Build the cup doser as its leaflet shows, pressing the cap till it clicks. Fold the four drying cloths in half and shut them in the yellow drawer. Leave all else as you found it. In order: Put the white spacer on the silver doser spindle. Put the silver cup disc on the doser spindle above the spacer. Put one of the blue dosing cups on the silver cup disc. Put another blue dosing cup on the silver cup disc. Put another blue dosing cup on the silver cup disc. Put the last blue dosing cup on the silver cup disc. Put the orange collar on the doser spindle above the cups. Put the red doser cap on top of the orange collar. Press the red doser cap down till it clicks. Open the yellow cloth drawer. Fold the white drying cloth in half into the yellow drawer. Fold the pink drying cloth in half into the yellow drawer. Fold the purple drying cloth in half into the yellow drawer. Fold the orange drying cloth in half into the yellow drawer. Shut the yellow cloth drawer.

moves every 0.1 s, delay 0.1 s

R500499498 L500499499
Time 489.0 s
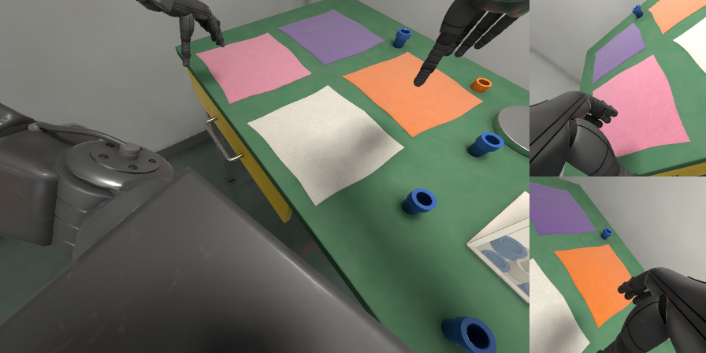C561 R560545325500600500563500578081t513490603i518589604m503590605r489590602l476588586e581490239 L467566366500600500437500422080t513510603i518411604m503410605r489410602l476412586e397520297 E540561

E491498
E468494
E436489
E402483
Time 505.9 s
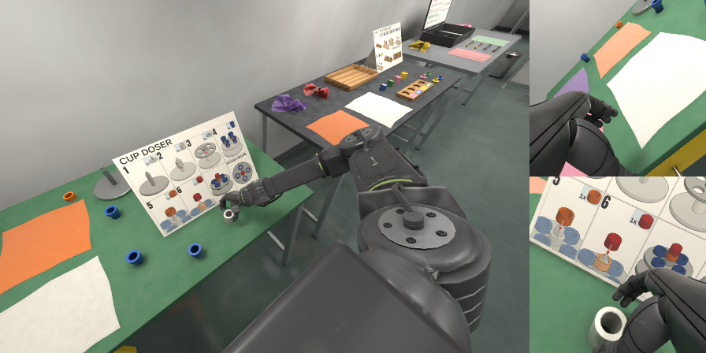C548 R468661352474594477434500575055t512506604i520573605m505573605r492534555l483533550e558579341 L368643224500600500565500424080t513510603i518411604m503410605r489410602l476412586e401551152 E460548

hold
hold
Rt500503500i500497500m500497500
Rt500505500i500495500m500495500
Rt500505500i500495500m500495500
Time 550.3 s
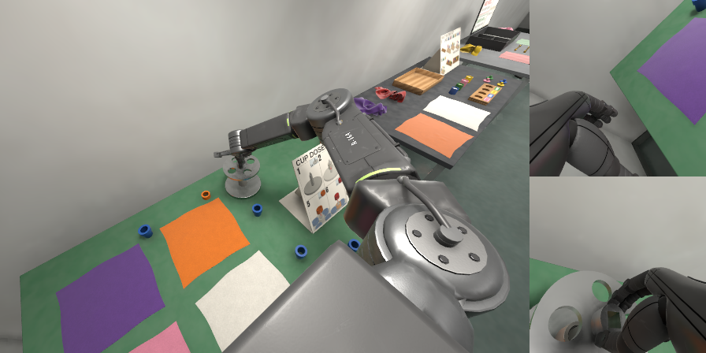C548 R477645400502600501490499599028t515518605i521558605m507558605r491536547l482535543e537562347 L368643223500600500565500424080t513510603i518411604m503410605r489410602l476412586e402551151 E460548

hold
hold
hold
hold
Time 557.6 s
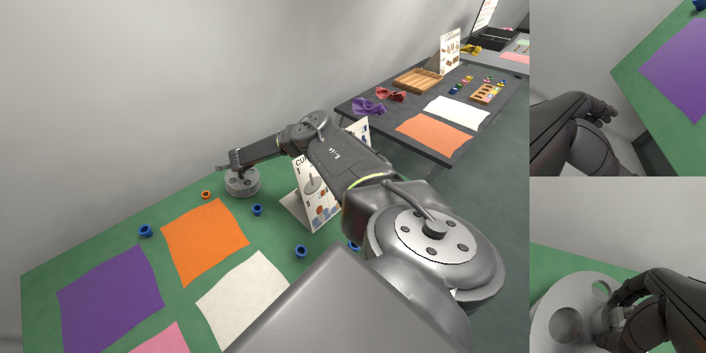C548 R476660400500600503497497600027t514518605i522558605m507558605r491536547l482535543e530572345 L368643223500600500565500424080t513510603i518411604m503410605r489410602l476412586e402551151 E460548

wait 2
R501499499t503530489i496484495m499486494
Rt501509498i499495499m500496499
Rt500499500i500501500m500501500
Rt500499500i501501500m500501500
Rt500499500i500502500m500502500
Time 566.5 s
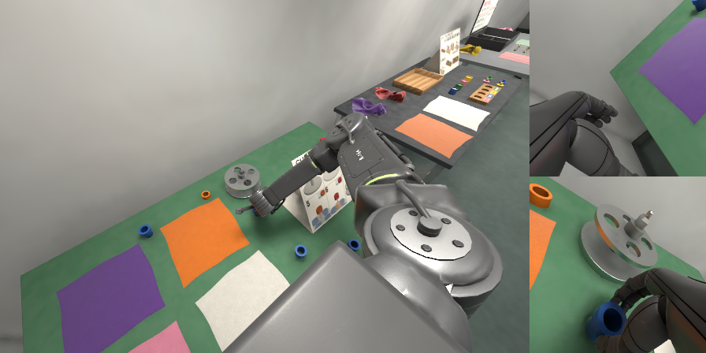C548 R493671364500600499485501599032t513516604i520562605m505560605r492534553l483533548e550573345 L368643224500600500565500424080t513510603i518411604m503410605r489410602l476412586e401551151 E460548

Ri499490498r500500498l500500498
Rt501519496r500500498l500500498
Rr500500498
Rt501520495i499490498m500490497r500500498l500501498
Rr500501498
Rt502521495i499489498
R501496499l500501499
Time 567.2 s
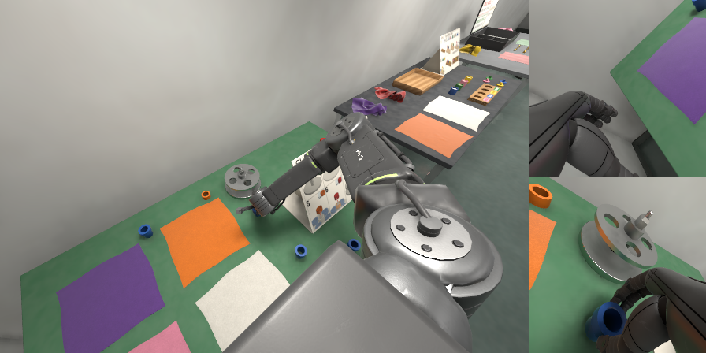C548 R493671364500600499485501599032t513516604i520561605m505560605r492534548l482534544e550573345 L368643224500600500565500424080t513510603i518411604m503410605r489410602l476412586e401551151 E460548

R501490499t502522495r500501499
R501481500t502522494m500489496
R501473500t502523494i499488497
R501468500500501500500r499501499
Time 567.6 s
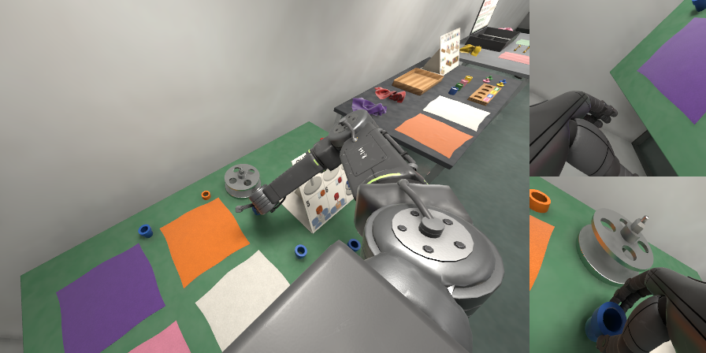C548 R493667364500600499485501599032t513516604i520561605m505560605r492535547l482535543e552572345 L368643224500600500565500424080t513510603i518411604m503410605r489410602l476412586e401551151 E460548

R501468500500504500500t502524493
R499470504500508500500
R497473509500513500500
R494476516500516500500
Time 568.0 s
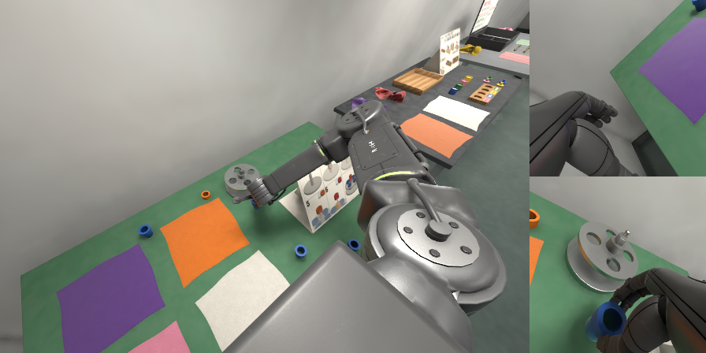C548 R493657365500600500491500600032t513516604i521561605m506560605r491536547l482535543e555567345 L368643224500600500565500424080t513510603i518411604m503410605r489410602l476412586e401551152 E460548

R492479521500518500500e482490505
R490484525501519500500e478494505
R488488526501519499500
R487493525501519499500
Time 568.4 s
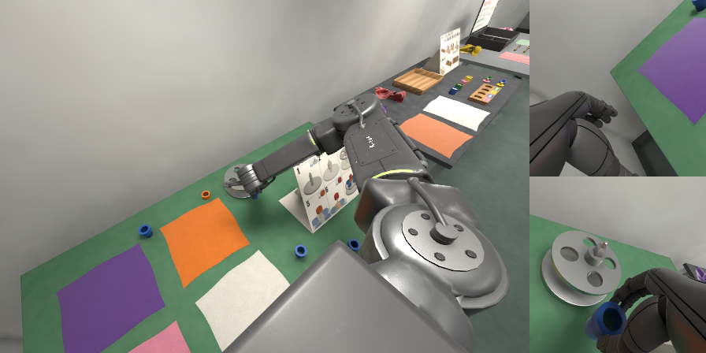C548 R490650372500600500511500599032t513516604i521561605m506560605r491536547l482535543e551564346 L368643224500600500565500424080t513510603i518411604m503410605r489410602l476412586e401551151 E460548

R486496524500519500500
R485498523500518500500
R485500521500517500500
R486500518500514500500e468502500
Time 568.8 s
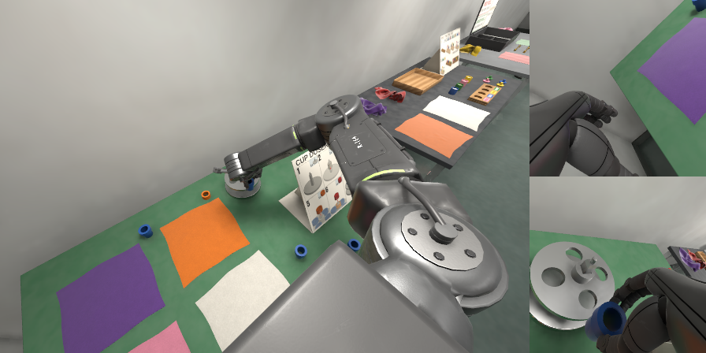C548 R485649380500600500532500595032t513516604i521561605m506560605r491536547l482535543e542564347 L368643224500600500565500424080t513510603i518411604m503410605r489410602l476412586e402551151 E460548

R489500515501511500500e470499500
R492499511501508500500t503524493e479497499
Re488499499
R499499502
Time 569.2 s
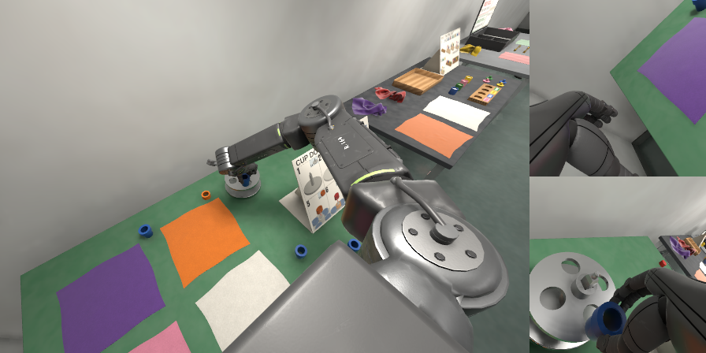C548 R481650385500600500544500590032t513516604i521561605m506560605r491536547l482535543e534565347 L368643223500600500565500424080t513510603i518411604m503410605r489410602l476412586e402551151 E460548

hold
hold
hold
R502500502
R503500505501500501500
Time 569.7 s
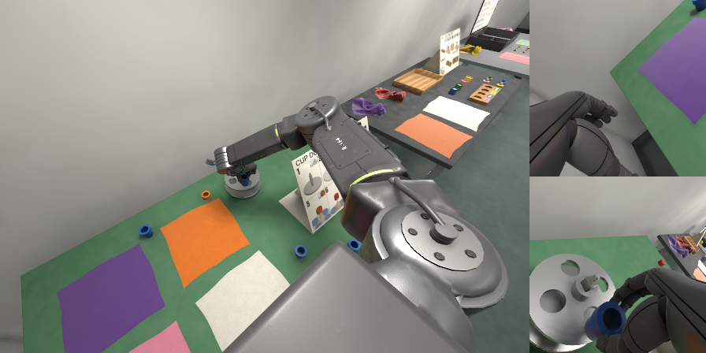C548 R481650386501600500545500589032t513516604i521561605m506560605r491536547l482535543e532565347 L368644223500600500565500424080t513510603i518411604m503410605r489410602l476412586e401551151 E460548

R505501508
R506502510501500502500
R506504511
R506506510501500503500
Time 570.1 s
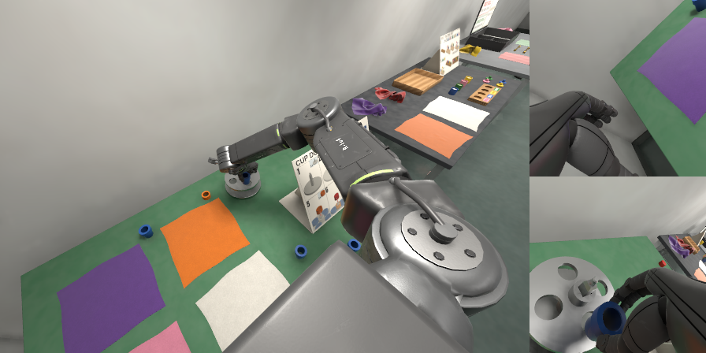C548 R482651388499600501545500589032t513516604i521561605m506560605r491536547l482535543e533565347 L368644223500600500565500424080t513510603i518411604m503410605r489410602l476412586e402551151 E460548

R504507507
R503508504
R502507501
R501507500
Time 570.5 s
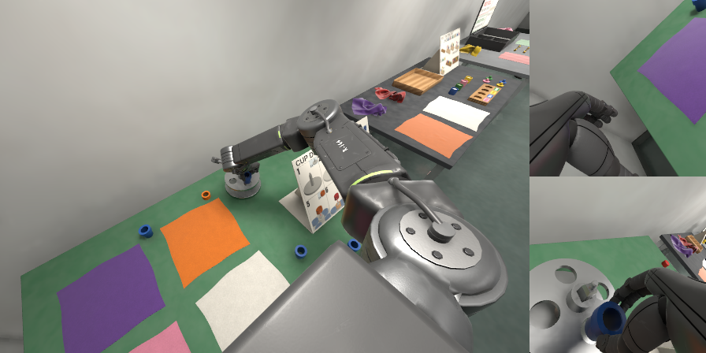C548 R483653391497600501545500589032t513516604i521561605m506560605r491536547l482535543e533567347 L368644223500600500565500424080t513510603i518411604m503410605r489410602l476412586e401551151 E460548

hold
hold
hold
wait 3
R502500499
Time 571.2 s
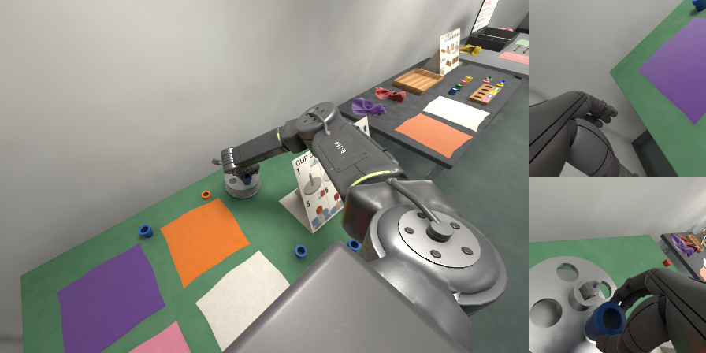C548 R483655391497600502545500589032t513516604i521561605m506560605r491536547l482535543e532568346 L368644223500600500565500424080t513510603i518411604m503410605r489410602l476412586e401551151 E460548

R502501499
R502502499
R501502499
R501502499
R501502499
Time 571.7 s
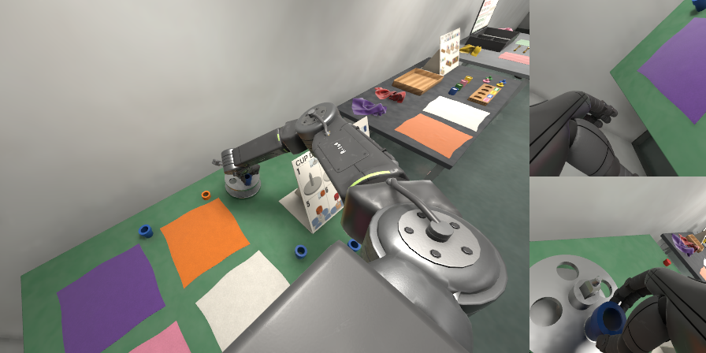C548 R483655391497600502545500589032t513516604i521561605m506560605r491536547l482535543e532568346 L368644223500600500565500424080t513510603i518411604m503410605r489410602l476412586e401551151 E460548

R501502499
R501503500t503524493i498487497m499489497
R501504500
R501505500
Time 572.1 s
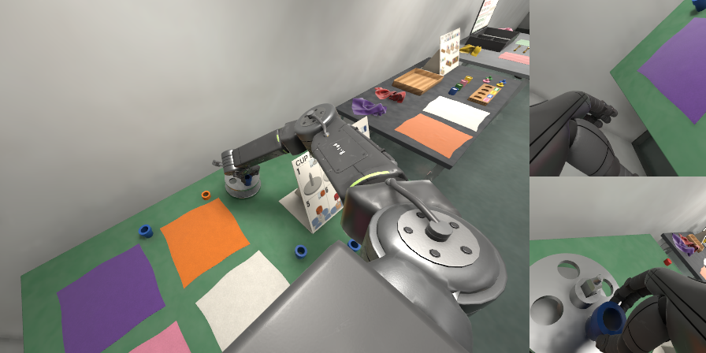C548 R483656391497600502545500589032t514516604i520561605m505560605r491536547l482535543e532569346 L368644223500600500565500424080t513510603i518411604m503410605r489410602l476412586e401551151 E460548

R501505499
R501504499
R502504499
R502504500
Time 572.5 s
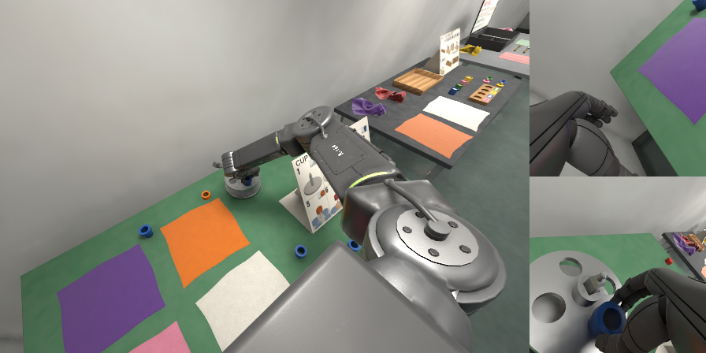C548 R483658391497600502545500589032t514516604i520562605m505560606r491536547l482535543e531570346 L368644223500600500565500424080t513510603i518411604m503410605r489410602l476412586e402551151 E460548

R501505500
R501505500
R501505499
R501505499t501524493
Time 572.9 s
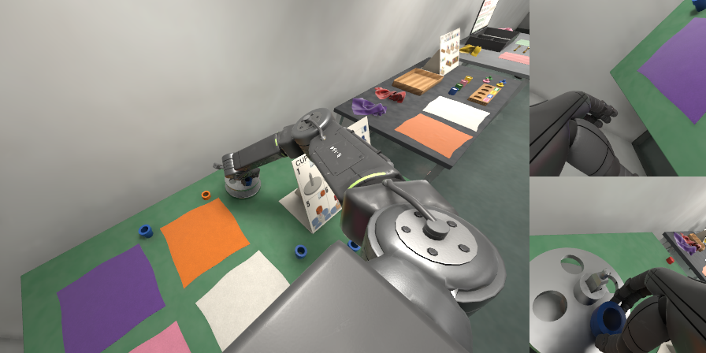C548 R483660391497600502545500589032t514516604i520562605m505560606r491536547l482535543e531571346 L368644223500600500565500424080t513510603i518411604m503410605r489410602l476412586e401551151 E460548

R501505499
hold
R501502500
hold
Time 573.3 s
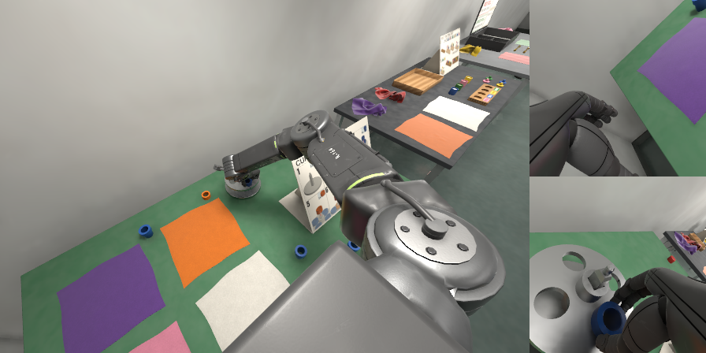C548 R483661391497600502545500589032t514516604i520562605m505560606r491536547l482535543e530572345 L368644223500600500565500424080t513510603i518411604m503410605r489410602l476412586e402551151 E460548

hold
hold
Rt500518496i499490498m500492498
Rt500506499i499497499m500497499
Rt500499500i500501500m500501500
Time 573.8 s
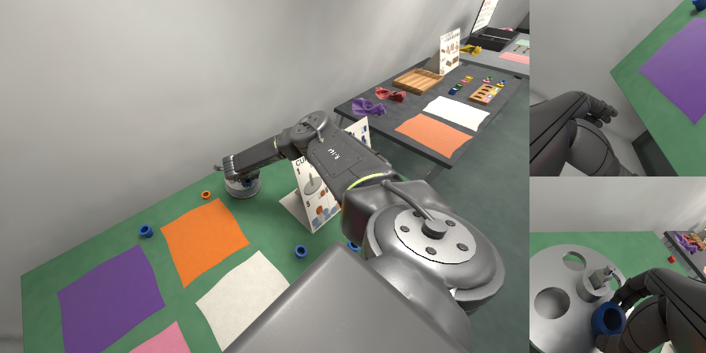C548 R483662391497600502545500589032t514516604i520562605m505560606r491536547l482535543e530573345 L368644223500600500565500424080t513510603i518411604m503410605r489410602l476412586e402551151 E460548

Ri500501500m500501500
Rt500499500i500502500m500502500
Rt500498500i500502500m500502500
Rt500495500i500505500m500507500r500499501l500500501
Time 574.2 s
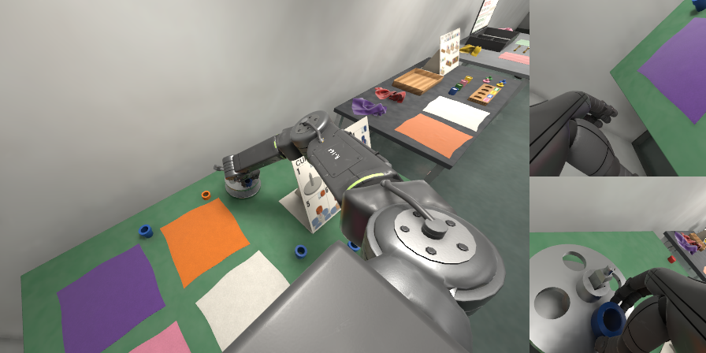C548 R483662391497600502545500589036t513514604i520563605m505562606r491536547l482535543e530573345 L368644223500600500565500424080t513510603i518411604m503410605r489410602l476412586e402551151 E460548

Rt500493500i500508500m500509499l501498502
Ri500505500r500498505l500499504
Rt500497500r500499504l500499503
Rm500501500
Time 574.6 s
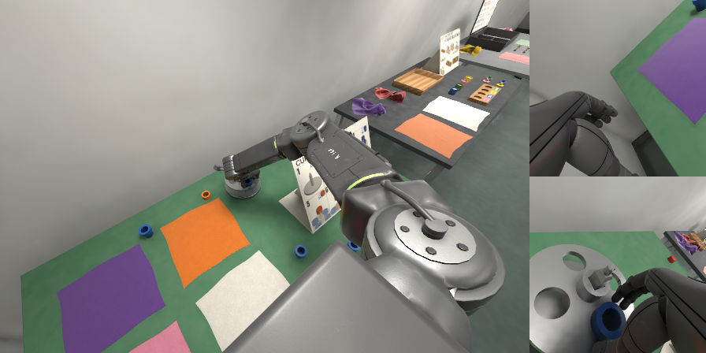C548 R483662391497600502545500589050t513508604i520571605m505571605r491535549l482533545e530572345 L368644223500600500565500424080t513510603i518411604m503410605r489410602l476412586e402551151 E460548

Rr500500502l500500501
Rt499501500l501500501
Rr500500502l501500501
Rr500500502l501500501
Rl500500501
Rr500500502l500500501
R501495499t500496500i500504500m500503500l500500501
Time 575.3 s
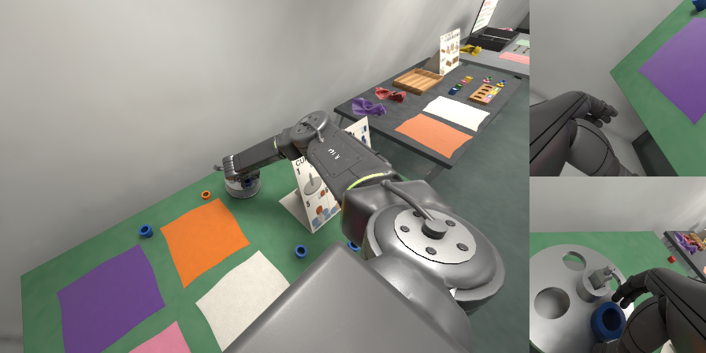C548 R483662391497600502545500589051t512508604i520571605m505572605r491534554l482533548e530572345 L368644223500600500565500424080t513510603i518411604m503410605r489410602l476412586e402551151 E460548

R501487499l500500501
R501477499
R501468500
R501466499500497500500
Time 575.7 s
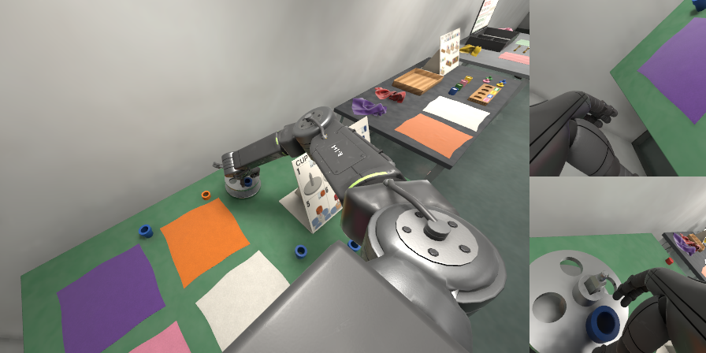C548 R483657391497600502545500589058t512504605i520574605m505574605r491534555l482533550e531570346 L368644223500600500565500424080t513510603i518411604m503410605r489410602l476412586e402551151 E460548

R499469498499493499500
R495475494499489498500
R489481490499485497500
R483485484499483496500
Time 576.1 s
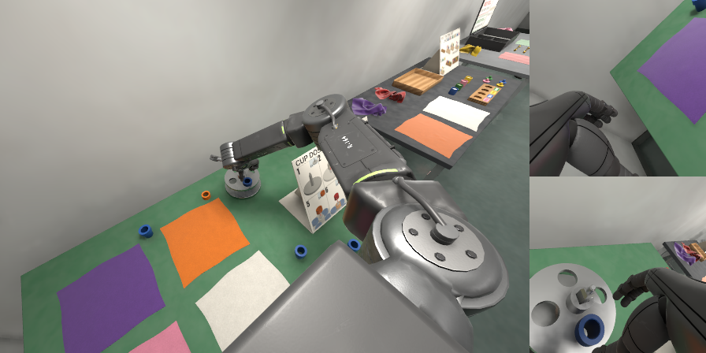C548 R482647390498600501537500593058t512504605i520574605m505574605r491534555l482533550e535564347 L368644223500600500565500424080t513510603i518411604m503410605r489410602l476412586e401551151 E460548

R477487480499482496500
R473490475499482496500
R470491473499482496500
R469492472499481496500e481491499
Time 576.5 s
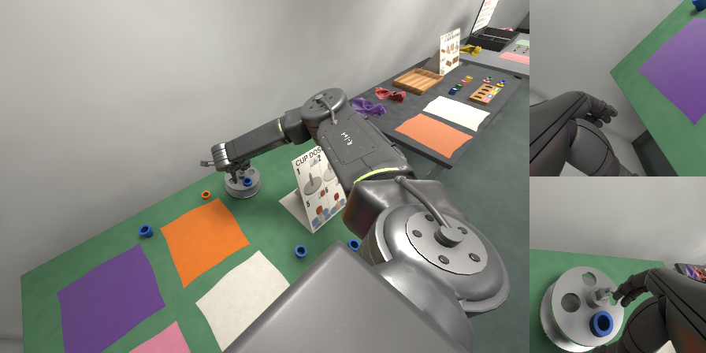C548 R475644384502600500520499598058t512504605i520574605m505574605r491534555l482533550e534561348 L368644223500600500565500424080t513510603i518411604m503410605r489410602l476412586e401551151 E460548

R468492472499481496500e479493499
R469492474499481496500e479492498
R471492475500482497500
R471491477500481497500
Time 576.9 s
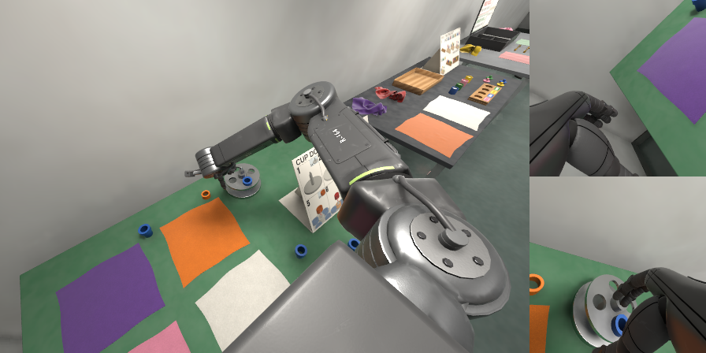C548 R464640374508600501496500600058t512504605i520574605m505574605r491534555l482533550e528558347 L368643224500600500565500424080t513510603i518411604m503410605r489410602l476412586e402551151 E460548

R472493477501481498500
R471493478501481498500
R470493478501481498500
R470492478501481498500
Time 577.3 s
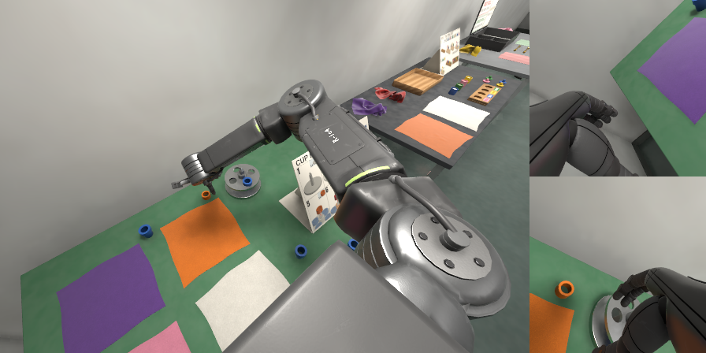C548 R454638367510599504475499597058t512504605i520574605m505574605r491534555l482533550e522557346 L368644223500600500565500424080t513510603i518411604m503410605r489410602l476412586e402551151 E460548

R469492478501481498500
R468493478501481498500
R468493478501482498500
R468494478501482498500
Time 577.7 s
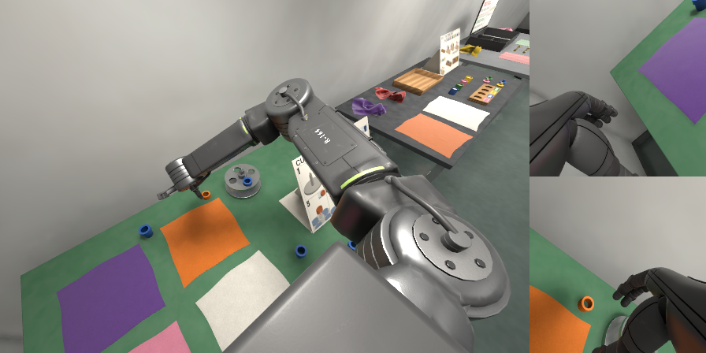C548 R443636360512599508454499589058t512504605i520574605m505574605r491534555l482533550e516556345 L368644224500600500565500424080t513510603i518411604m503410605r489410602l476412586e402551151 E460548

R467494479501481498500
R466495479501481498500
R466495478501481498500
R466495479501482499500
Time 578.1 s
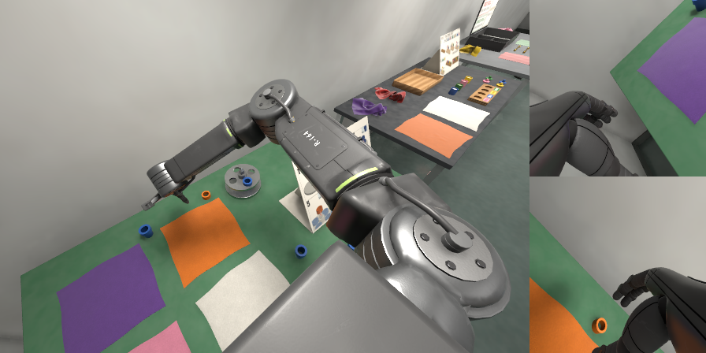C548 R432634353513598511436500577058t512504605i520574605m505574605r491534555l482533550e508555342 L368644224500600500565500424080t513510603i518411604m503410605r489410602l476412586e402551151 E460548

R468495480501483499500
R472496483501485499500
R478497486501488499500
R486498491501492500500
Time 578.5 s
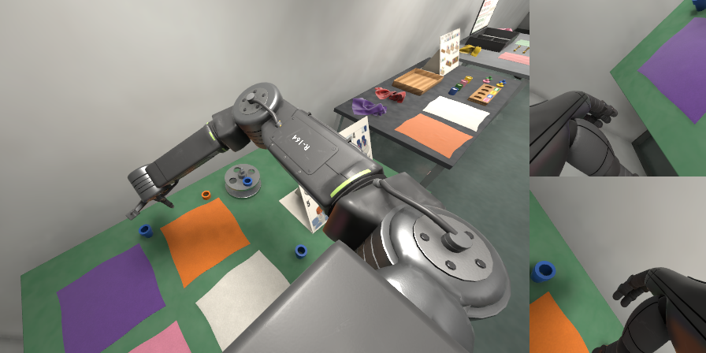C548 R421633346513598515423500564058t512504605i520574605m505574605r491534555l482533550e501555338 L368644224500600500565500424080t513510603i518411604m503410605r489410602l476412586e402551152 E460548

R493499495
R498499498500498500500
hold
hold
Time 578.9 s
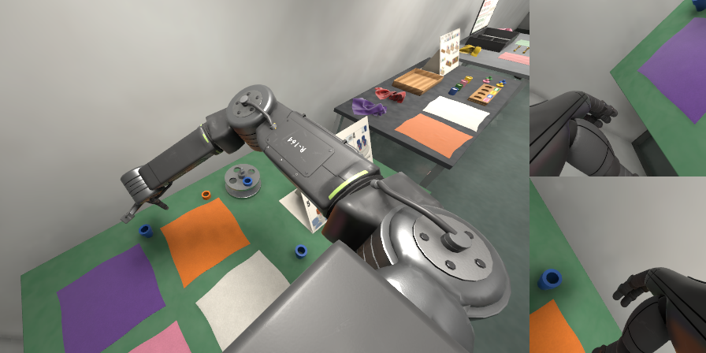C548 R418633345512598516420500560058t512504605i520574605m505574605r491534555l482533550e498555337 L368644224500600500565500424080t513510603i518411604m503410605r489410602l476412586e402551152 E460548

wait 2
R502501500
R502504500e499504499 L502498500e501503499
R502509500e499509499 Le503505497
R502513500e499514499 Le504508497
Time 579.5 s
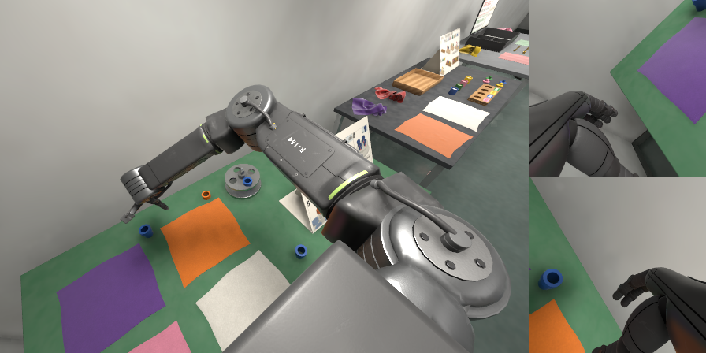C548 R418633345513598516419501559058t512504605i520574605m505574605r491534555l482533550e498555337 L368643224500600500565500424080t513510603i518411604m503410605r489410602l476412586e402551151 E460548

R502517500e499518499 Le505509496
R501520499e499521499 Le506510495
R501522499e499524499 Le507511494
R501524500e499526500 Le507512495
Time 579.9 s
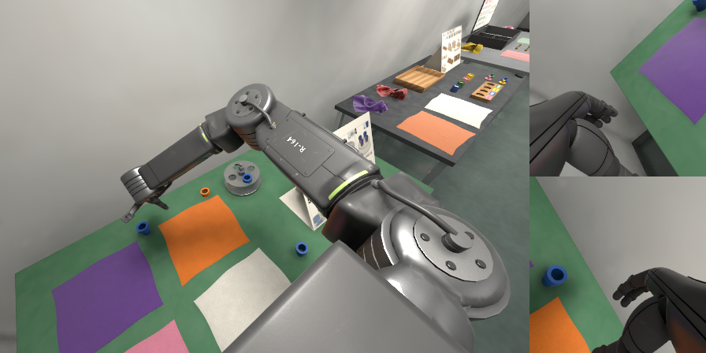C548 R418633345513598516419501559058t512504605i520574605m505574605r491534555l482533550e498554337 L368637224500600500565500424080t513510603i518411604m503410605r489410602l476412586e404547150 E460548

R502525500e500527500 Le507512495
R502526500e499527500 Le507512496
R502525500e499527500 L501499500e507512496
R502524500e499526500 Le507512496
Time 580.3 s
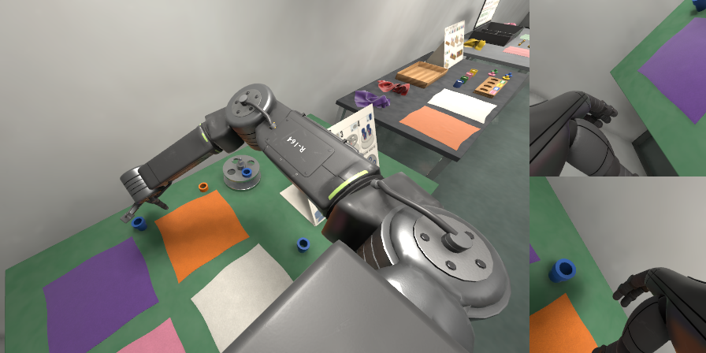C548 R418633345513598516419501559058t512504605i520574605m505574605r491534555l482533550e498555337 L368629224500600500565500424080t513510603i518411604m503410605r489410602l476412586e406543148 E460548

R501521500e499523500 Le506511497
R501518499e499520499 Le505510498
R501515499e499516499 L502500500e504508498
R502511499e499512500 Le502507500
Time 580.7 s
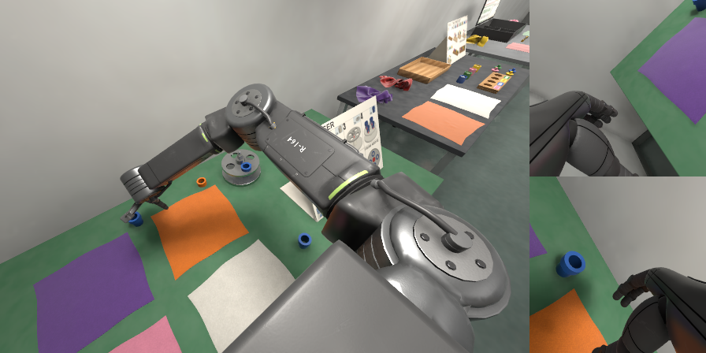C548 R418633345513598516419501559058t512504605i520574605m505574605r491534555l482533550e498555337 L368622224500600500565500424080t513510603i518411604m503410605r489410602l476412586e409539147 E460548

R502506500
hold
hold
hold
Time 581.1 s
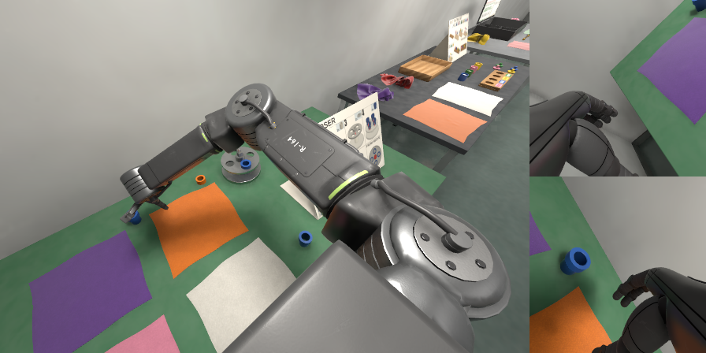C548 R418633345513598516419501559058t512504605i520574605m505574605r491534555l482533550e498554337 L368618224500600500565500424080t513510603i518411604m503410605r489410602l476412586e410537146 E460548

R497501499500499500500
R492502498500498500500
R484503497500497501500
R478503497500496501500
R473503496501495501500
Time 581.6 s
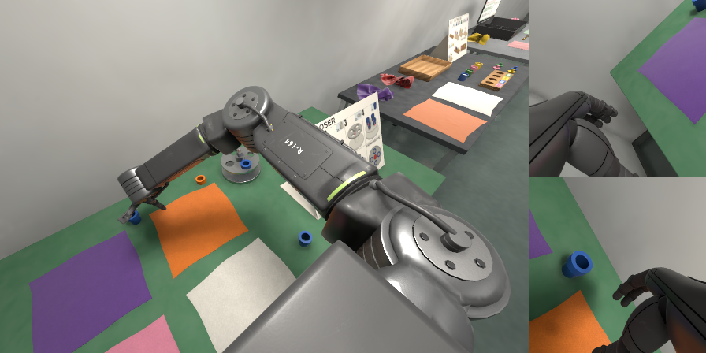C548 R415633344512598516418501558058t512504605i520574605m505574605r491534555l482533550e496555335 L368618224500600500565500424080t513510603i518411604m503410605r489410602l476412586e410537146 E460548

R470504495501494500500
R468505494501493500500
R468504495500493501500
R469504495500493501500
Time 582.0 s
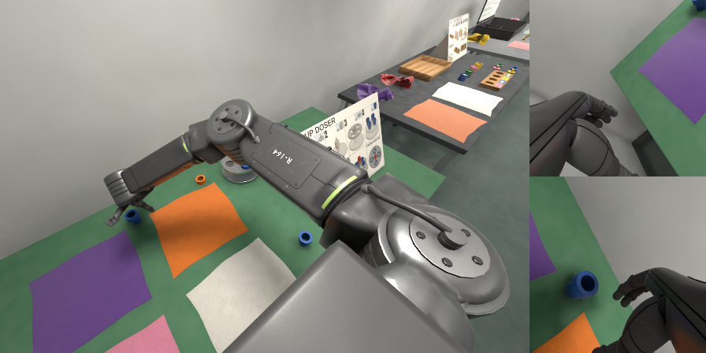C548 R405635343512598517415501553058t512504605i520574605m505574605r491534555l482533550e489559330 L368618224500600500565500424080t513510603i518411604m503410605r489410602l476412586e410537146 E460548

R472503496500494501500
R477503496501495501500e484520479
R483502497501496501500
R491502498
